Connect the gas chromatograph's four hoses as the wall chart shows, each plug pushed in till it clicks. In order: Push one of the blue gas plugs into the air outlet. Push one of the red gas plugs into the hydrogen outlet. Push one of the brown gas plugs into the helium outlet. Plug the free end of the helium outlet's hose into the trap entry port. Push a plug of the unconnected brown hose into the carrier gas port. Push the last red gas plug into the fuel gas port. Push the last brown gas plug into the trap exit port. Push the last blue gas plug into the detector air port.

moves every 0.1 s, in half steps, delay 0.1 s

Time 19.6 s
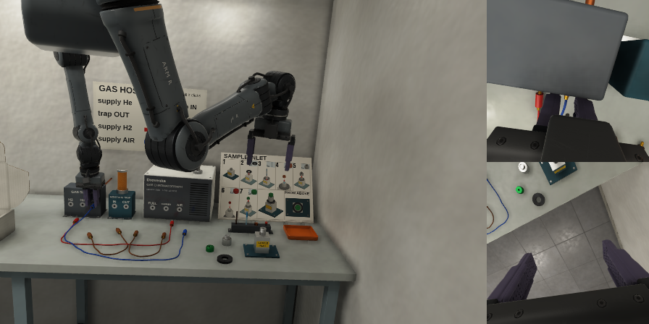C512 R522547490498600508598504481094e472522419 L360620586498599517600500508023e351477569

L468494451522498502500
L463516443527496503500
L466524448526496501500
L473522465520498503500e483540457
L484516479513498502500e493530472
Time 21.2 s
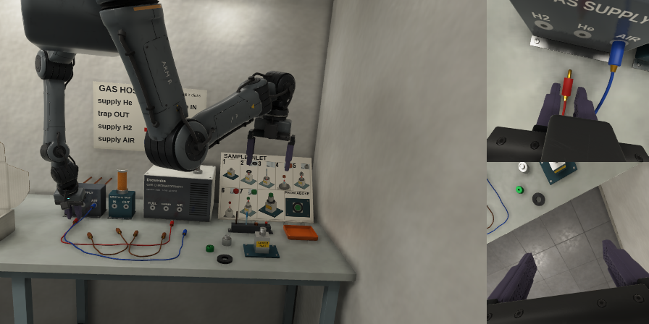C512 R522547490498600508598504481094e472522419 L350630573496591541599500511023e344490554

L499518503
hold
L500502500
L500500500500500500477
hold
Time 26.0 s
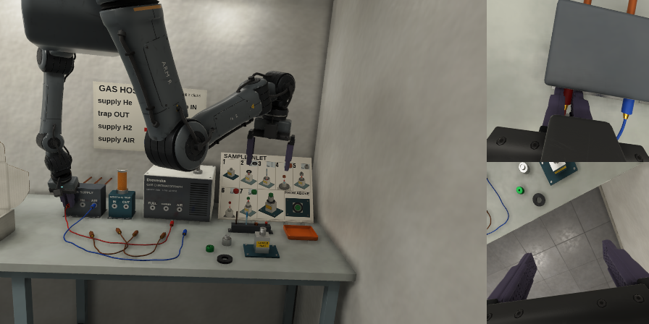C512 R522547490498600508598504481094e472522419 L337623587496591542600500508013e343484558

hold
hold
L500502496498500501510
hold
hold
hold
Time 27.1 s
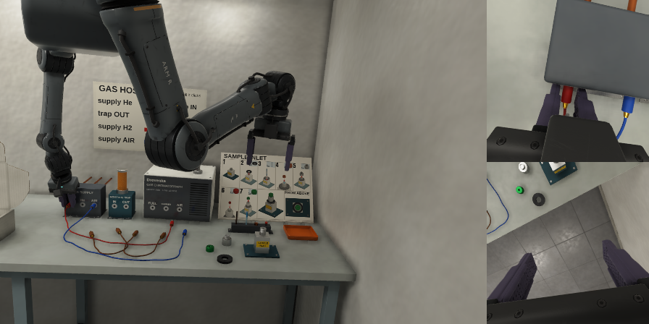C512 R522547490498600508598504481094e472522419 L337623587496591542600501508023e343484558

L522470462499494498500
L541472450500488500500
L560490439500480500500
L571506435500474500500
L576512432500472500500e503528485
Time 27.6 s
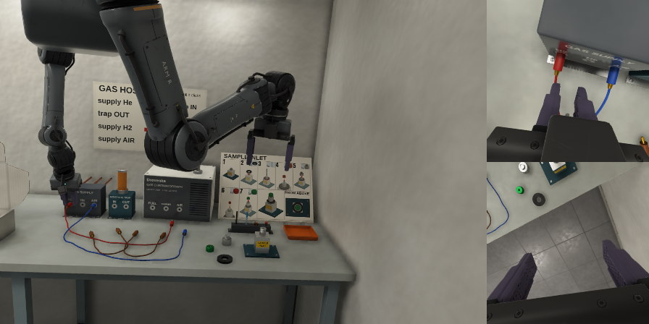C512 R522547490498600508598504481094e472522419 L346617575493591540598500518023e342478561

L577510434500474500500e505534481
L577510434500474500500e504540470
L573512434500474500500e503544464
L567512439500476500500e505546463
L554512454500480500500e506542467
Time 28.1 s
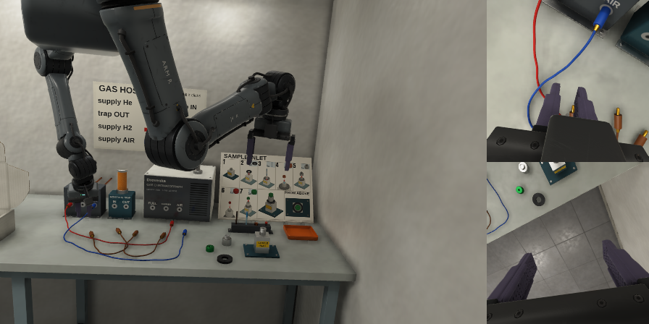C512 R522547490498600508598504481094e472522419 L366620556483591537591500542023e343488554

L536510471500486500500
L520506482500492500500
L507502492
L502500499
hold
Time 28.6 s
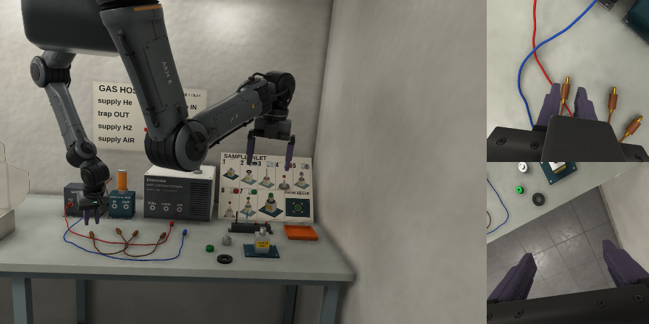C512 R522547490498600508598504481094e472522419 L375622548479591535585500553023e344495548

hold
L497508504500500500496
L495518507
L493530508500502500500
L492538511
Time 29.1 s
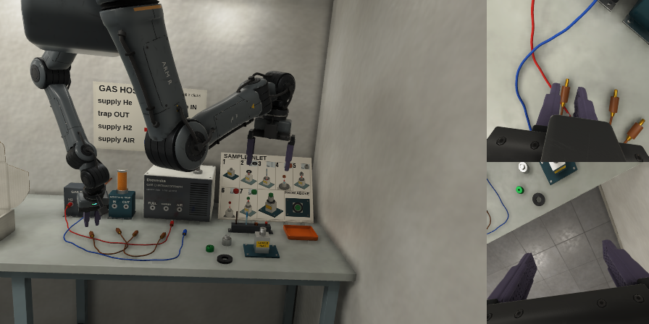C512 R522547490498600508598504481094e472522419 L375625550479591535585500552019e344496547

L494536510
L496530505
L497522502
L500514500
L504506495
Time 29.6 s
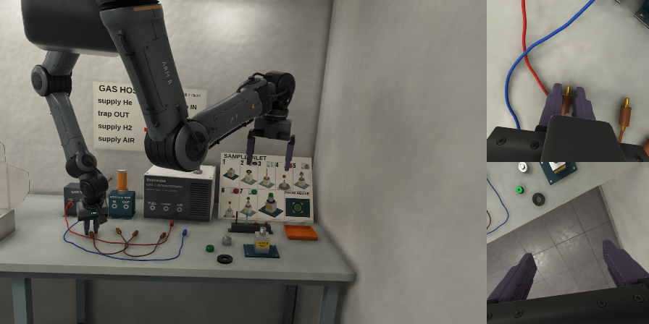C512 R522547490498600508598504481094e472522419 L373633551479591535586500552019e347501544

L508502489
L509502483e507504501
L509502483
L509500488
L508500489
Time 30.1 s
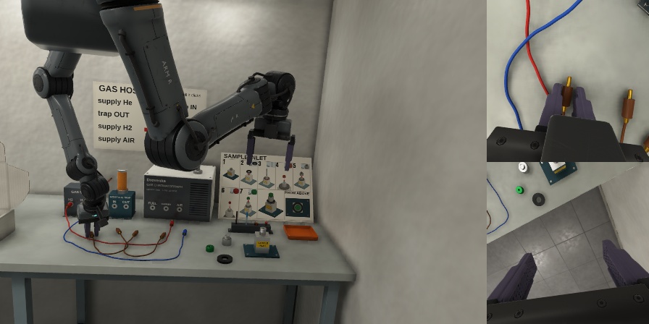C512 R522546490498600508598504481094e472522419 L376634548479591535586500552019e349503543

L503500494
L501500497
hold
hold
hold
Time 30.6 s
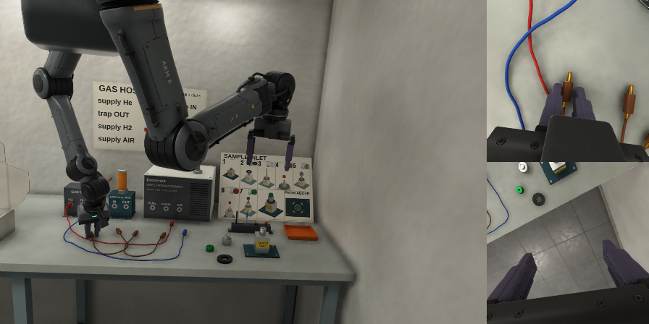C512 R522547490498600508598504481094e472522419 L376634547479591535586500552019e349504542

L500500500500500500481
hold
hold
hold
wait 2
L498494501500502500500
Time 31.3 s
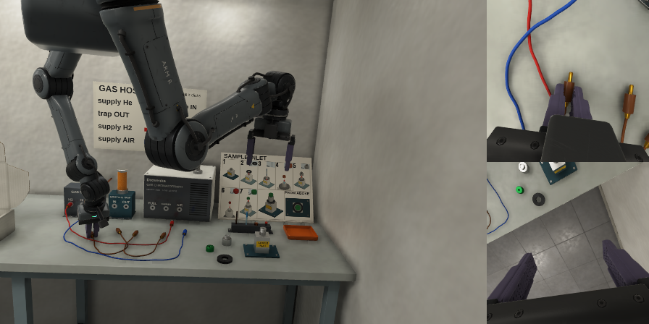C512 R522547490498600508598504481094e472522419 L376634547479591535586500552013e349504542

L497484502500504500500
L493466508500510500500
L488446516500516500500
L475440530500520500500
L457452547500524500500e489436559
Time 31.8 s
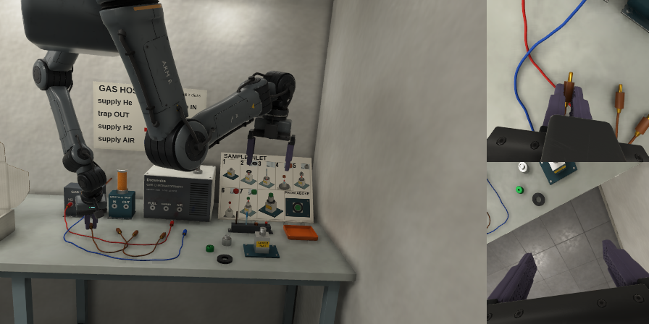C512 R522547490498600508598504481094e472522419 L375627548482591536589500545013e346497548

L443468562500526500500
L436486570500526500500
L432498570500528500500
L432502570500528500500
L441506570500524500500
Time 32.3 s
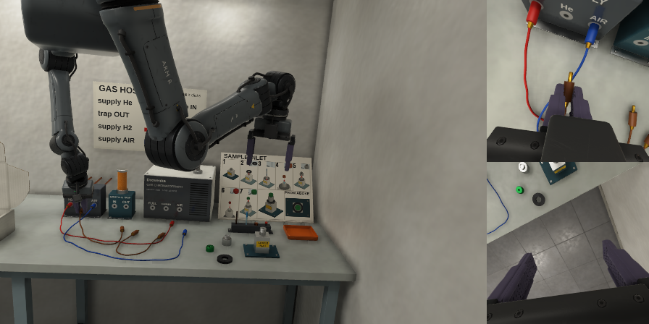C512 R522547490498600508598504481094e472522419 L358619567492591540598500519013e344483560

L456514564500516500500
L474518551501508502500
L489518534
L496512518500502500500e508510502
hold
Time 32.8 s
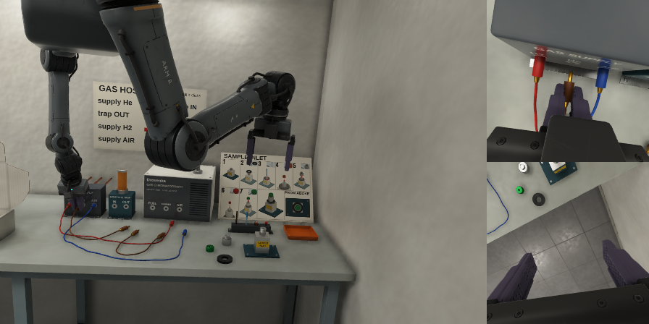C512 R522547490498600508598504481094e472522419 L349623581496591541600500509013e345483560

hold
hold
hold
L499500507
L499500514
L500498516
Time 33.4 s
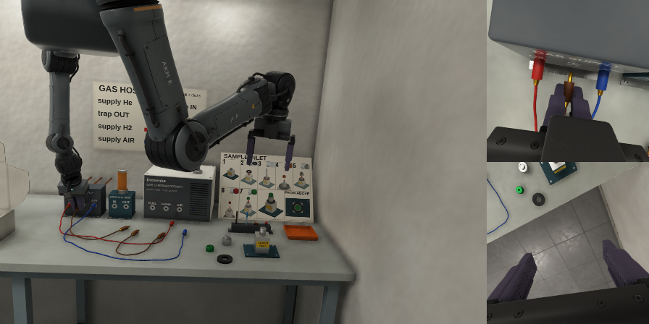C512 R522547490498600508598504481094e472522419 L349624582497591541600500508013e346484561

L500498516
L499498519
L498498522503498501500
L498494529507498501500
L495492537507500501500
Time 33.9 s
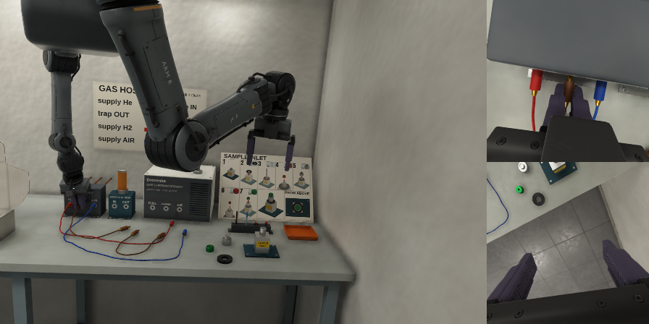C512 R522547490498600508598504481094e472522419 L349623586496591540600500508013e346483562

L496488541507500501500
L495486549510500501500
L495486553
L495484556513500502500
L495484553
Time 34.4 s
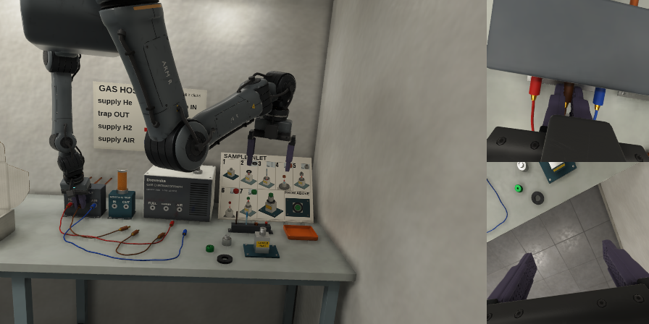C512 R522547489498600508598504481094e472522419 L349623587497591540600500508013e346483562

hold
L497488536510500501500
L498492522507500501500
L499498507503498501500
L501502497500498500500
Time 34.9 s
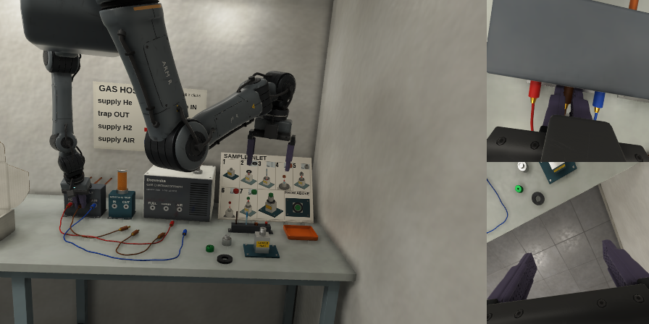C512 R522547490498600508598504481094e472522419 L349623588497591541600500508013e346483562

L502502495
hold
hold
L502502495497502499510
hold
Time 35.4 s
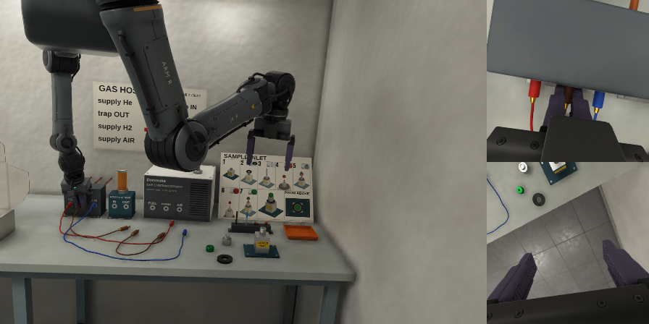C512 R522547490498600508598504481094e472522419 L349623588496591541600500509013e346484561

hold
hold
L499500498500500500500
hold
L500494496
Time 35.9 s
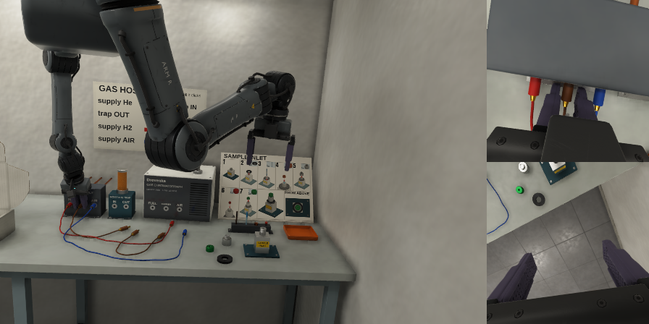C512 R522547490498600508598504481094e472522419 L349624587497591540600500508023e346483561

L501484493
L511474487500504500500
L532468475500510500500
L556476464500522500500
L581494461500534500500
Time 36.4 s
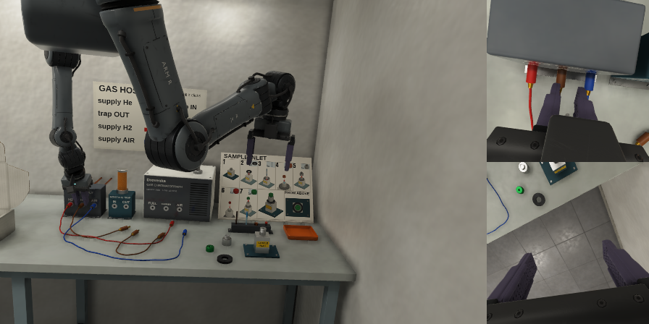C512 R522547490498600508598504481094e472522419 L354618582499592540600500502023e346479564

L595508461500542500500e516520500
L599510460500544500500e518526499
L599510460500544500500e516526496
L597510460500542500500e518528495
L591512463502540499500
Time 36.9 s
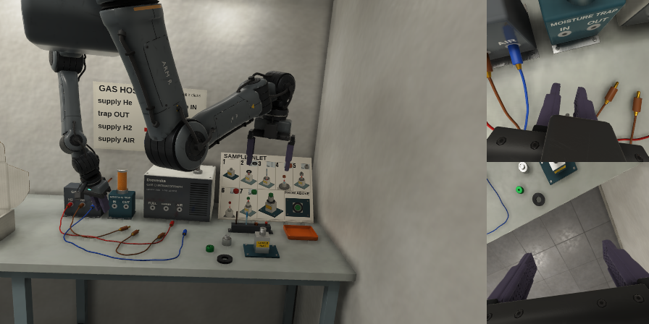C512 R522547490498600508598504481094e472522419 L377619572513592538594501467023e349483565

L583514465499536498500
L564512471499530498500
L542508481500520500500
L520504491500510500500
hold
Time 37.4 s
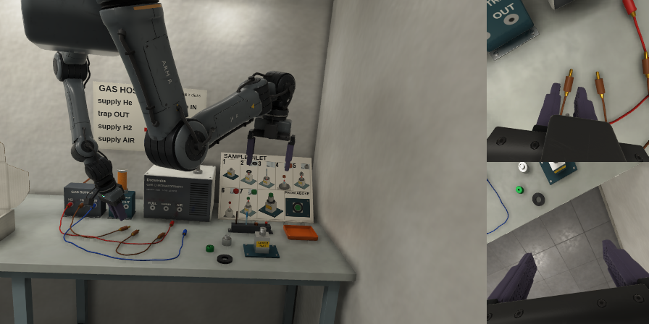C512 R522547490498600508598504481094e472522419 L397622563524591533580500440023e354490563

L500500500
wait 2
L500506500
L501516502
L502528503500502500500
L502536503
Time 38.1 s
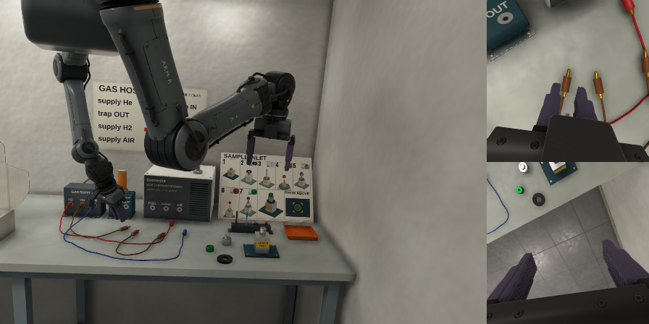C512 R522547490498600508598504481094e472522419 L397624563525591532579500439023e354491562

L502536503
L502532503
L500524504
L501516502500500500477
L501508502
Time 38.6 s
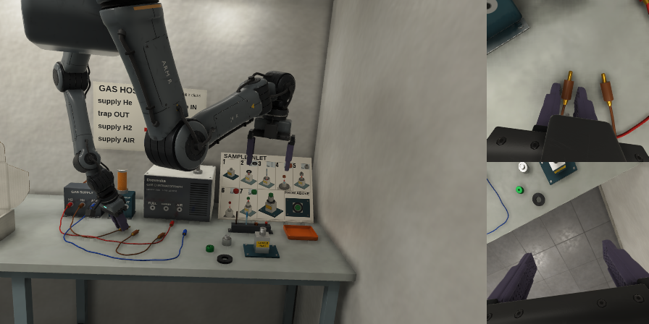C512 R522547490498600508598504481094e472522419 L398633564525591532579500438023e356498557

hold
L500500500
hold
hold
hold
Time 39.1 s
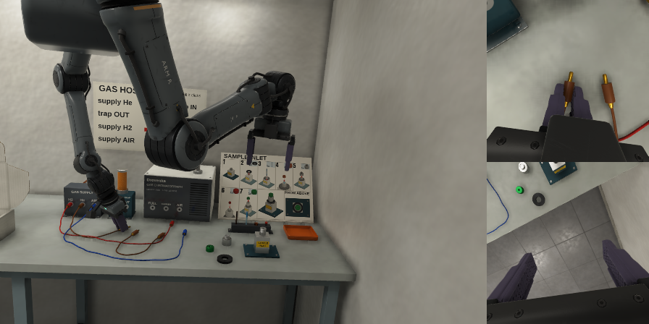C512 R522547490498600508598504481094e472522419 L398634565525591532579500438014e357499556

L497492502500494500500
L495480503500484500500
L488464511500468500500
L480454518500456500500e485466522
L467458528500452500500
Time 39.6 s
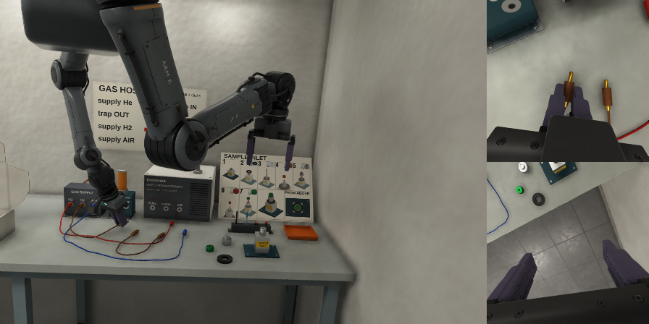C512 R522547490498600508598504481094e472522419 L396628566519591536589500453013e355496558

L458470535500450500500
L450484537500448500500
L450496542500450500500
L457502547501460502500
L466502546501472502500
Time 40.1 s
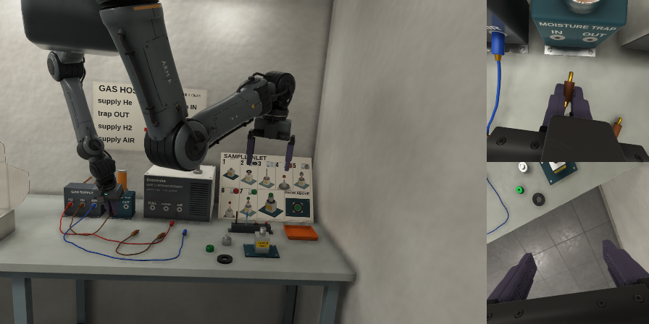C512 R522547490498600508598504481094e472522419 L385623575502591541600500495013e351489561

L480502539500484500500
L491502525
L498502513
hold
hold
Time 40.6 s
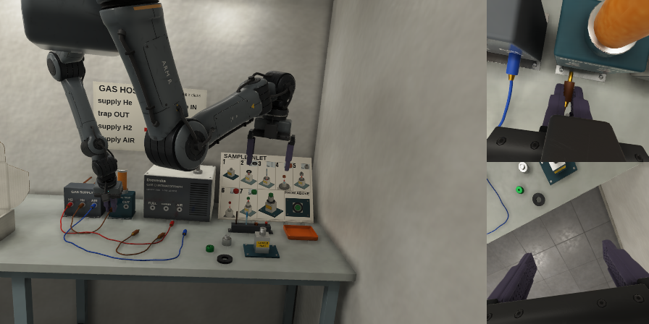C512 R522547490498600508598504481094e472522419 L380623584496591541600500509013e350488561

hold
L498500505
L500498512
L498498517
L499498519
L499498519
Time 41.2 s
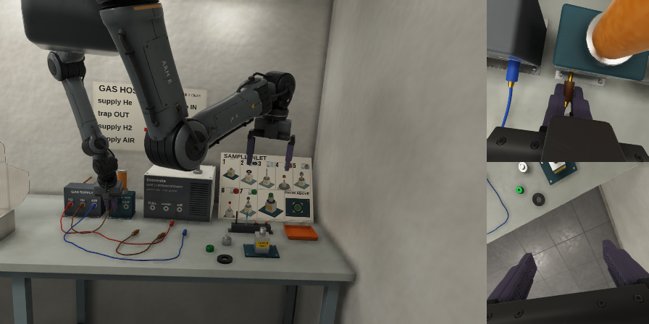C512 R522547490498600508598504481094e472522419 L380623587496591541600500509013e351488562

L498496522503500501500
L500494528505500502500
L498490533507500501500e506496510
L498488538509500500500
L497488540
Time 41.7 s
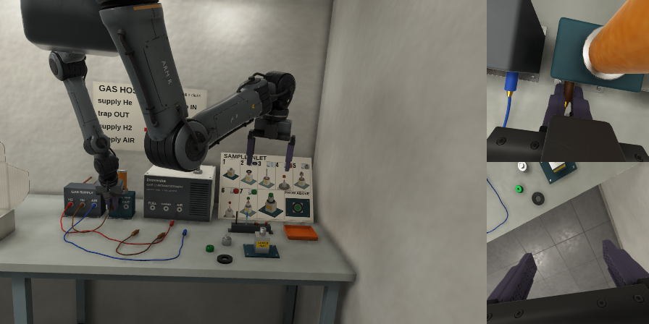C512 R522547489498600508598504481094e472522419 L380623589497591541600500508013e351487563

L496486546510500501500
L496486546
L497486543
hold
L498492529507498501500
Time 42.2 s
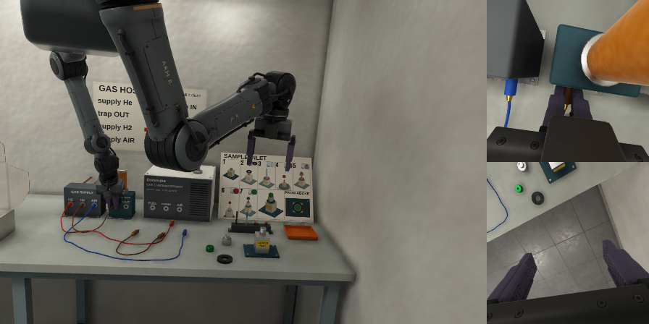C512 R522547489498600508598504481094e472522419 L380623591497591541600500508013e352487564

L499496514504498500500
L501500502502498499500
L501504490498500501500
L500506488
hold
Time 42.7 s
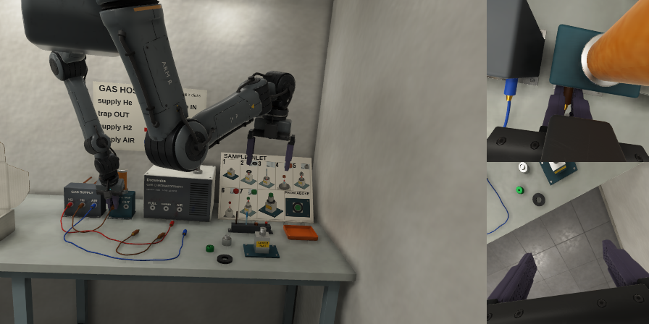C512 R522546491498600508598504481094e472522419 L380623591496591541600501508013e351488563

L500506488497500499500
hold
L501500497500500500500
hold
hold
hold
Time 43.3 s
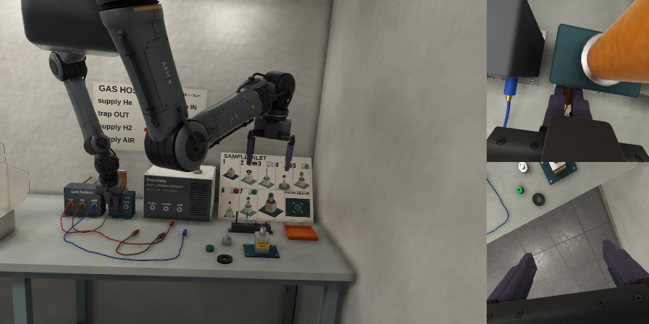C512 R522547490498600508598504481094e472522419 L380623591496591542600500508013e351488563

L500500500
hold
hold
hold
L500500500500500500510
L500500500500500500508
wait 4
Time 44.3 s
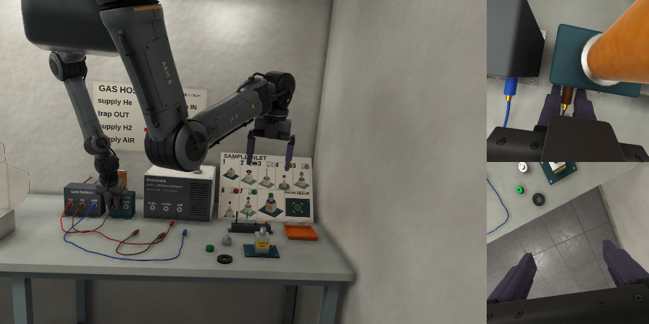C512 R522547490498600508598504481094e472522419 L380623591496591542600500508021e351488563

hold
L501494493
L502486483497500499500
L489476476
L470464471497500499500
L443472468
